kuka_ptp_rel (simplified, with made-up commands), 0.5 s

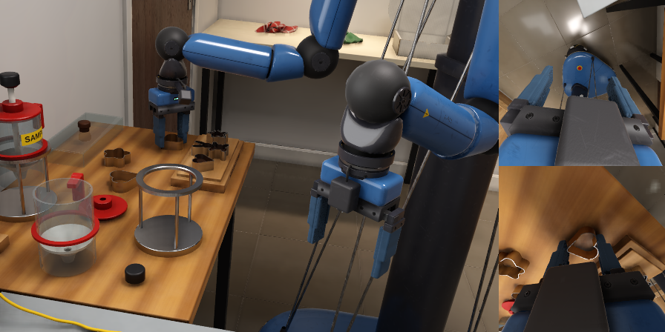R joints 18 2 96 0 -98 57, 429 -328 22, 0 0 -100, -97 -26 0, 49. L joints 17 -11 125 0 -114 8, 339 296 110, 0 0 -100, 42 -91 0, 94. Torso joints 737. Base. Camera 715 796 507, -36 -83 -42, -93 37 8

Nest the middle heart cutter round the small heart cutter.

R: PTP_REL {A1 -0.69, A2 -0.03, A3 6.09, A4 0.00, A5 -5.97, A6 -14.38}
R: GRIP(43.3)
